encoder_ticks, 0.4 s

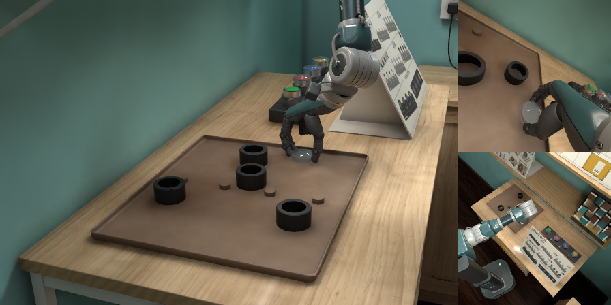R joints 16 107 -72 126 36 -66 151, 211 -518 19, 1 -1 -100, -11 -99 1, 43, tips 15 13 124, 24 72 125, 6 71 125, -10 40 59, -21 40 54. Torso joints 777. Base. Camera 1167 64 494, -71 -58 -39, -62 78 -3
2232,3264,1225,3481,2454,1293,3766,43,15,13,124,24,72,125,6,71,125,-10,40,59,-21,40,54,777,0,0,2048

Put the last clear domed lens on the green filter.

2267,3348,1261,3512,2607,1266,3761,28,15,30,122,23,62,124,6,65,123,-10,42,56,-21,42,51,777,0,0,2048
